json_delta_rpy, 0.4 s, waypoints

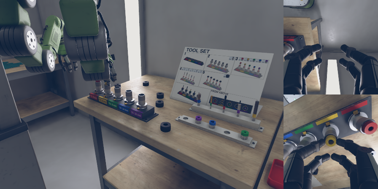R 432 175 119, 13 -5 -99, 34 94 0, 22, tips 19 -19 147, 18 19 146, -18 8 143, -18 -9 143. L 360 457 160, 14 0 -99, 0 100 0, 42, tips 18 29 146, 18 -29 146, -18 -29 147, -18 29 147. Base. Camera -162 -595 425, 68 63 -38, 66 -75 -4

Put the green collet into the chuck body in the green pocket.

{"right": {"position": {"x": -0.9, "y": -0.1, "z": 0.1}, "grip": 0.26, "thumb": {"thumb_x": 0.0, "thumb_y": -4.2, "thumb_z": 0.0}, "index": {"index_x": 0.0, "index_y": 5.6, "index_z": 0.0}, "middle": {"middle_x": 0.0, "middle_y": 14.6, "middle_z": 3.2}, "ring": {"ring_x": 0.0, "ring_y": -13.5, "ring_z": 2.9}}, "left": {"position": {"x": 0.0, "y": 0.1, "z": -0.1}, "rotation": {"roll": 0.1, "pitch": 0.0, "yaw": 0.0}, "grip": 0.34, "thumb": {"thumb_x": 0.0, "thumb_y": 0.1, "thumb_z": 0.0}, "index": {"index_x": 0.0, "index_y": -0.2, "index_z": 0.0}, "middle": {"middle_x": 0.0, "middle_y": -0.3, "middle_z": 0.1}, "ring": {"ring_x": 0.0, "ring_y": 0.3, "ring_z": 0.1}}}
